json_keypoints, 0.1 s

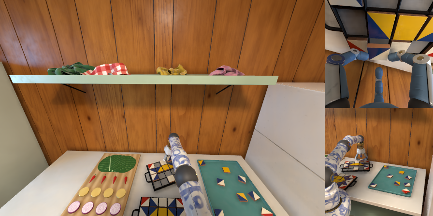R 787 135 56, 31 14 -94, 3 99 15, 41, tips 0 -34 134, 26 16 134, -19 11 130. Base. Camera 34 155 768, 93 3 -35, 4 -100 0
{"arm": {"points": [749.1, 118.4, 169.2, 785.5, 104.6, 51.7, 787.6, 164.7, 61.0], "thumb": [0.0, -33.7, 134.1], "index": [25.7, 15.8, 133.8], "middle": [-18.5, 10.7, 130.3]}, "base": [0.0, 0.0, 0.000]}

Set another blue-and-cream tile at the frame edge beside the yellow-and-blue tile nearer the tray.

{"arm": {"points": [750.2, 120.5, 167.9, 786.8, 114.2, 51.5, 788.4, 159.3, 58.5], "thumb": [0.0, -27.0, 131.1], "index": [20.7, 7.8, 129.8], "middle": [-17.5, 10.7, 129.3]}, "base": [0.0, 0.1, 0.000]}
